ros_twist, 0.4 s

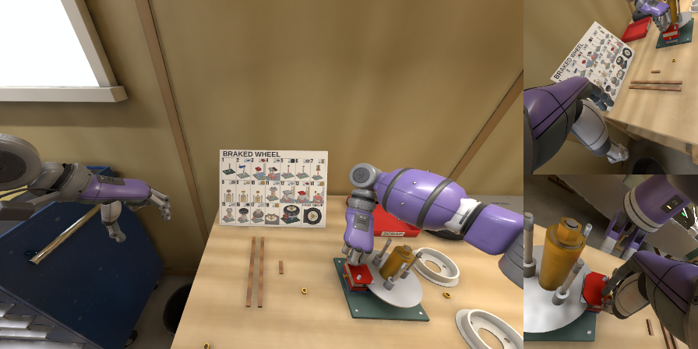R 446 -246 920, 0 0 -100, -93 36 0, 3, tips 16 35 124, 24 56 125, 6 51 123, -10 43 56. L 421 270 1067, 0 0 -100, -70 71 0, 75, tips 15 -2 125, 24 -92 126, 7 -92 126, -10 -40 66. Base. Head 1 33. Camera 159 2 1373, 84 2 -54, 2 -100 0

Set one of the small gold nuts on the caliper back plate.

right_twist: {linear: {x: -0.007, y: -0.002, z: 0.003}, angular: {x: 0.00, y: 0.00, z: -0.70}}
right_gripper: {position: 0.000}
right_thumb: {thumb_x: 0.000, thumb_y: 0.000, thumb_z: 0.000}
right_index: {index_x: 0.000, index_y: 0.000, index_z: 0.000}
right_middle: {middle_x: 0.000, middle_y: 0.000, middle_z: 0.000}
right_ring: {ring_x: 0.000, ring_y: 0.000, ring_z: 0.000}
left_twist: {linear: {x: 0.000, y: 0.000, z: 0.000}, angular: {x: 0.00, y: 0.00, z: 0.00}}
left_gripper: {position: 0.074}
left_thumb: {thumb_x: 0.000, thumb_y: 0.000, thumb_z: 0.000}
left_index: {index_x: 0.000, index_y: 0.000, index_z: 0.000}
left_middle: {middle_x: 0.000, middle_y: 0.000, middle_z: 0.000}
left_ring: {ring_x: 0.000, ring_y: 0.000, ring_z: 0.000}
cmd_vel: {linear: {x: 0.000, y: 0.000}, angular: {z: 0.000}}
head: {pan: 0.00, tilt: 0.00}
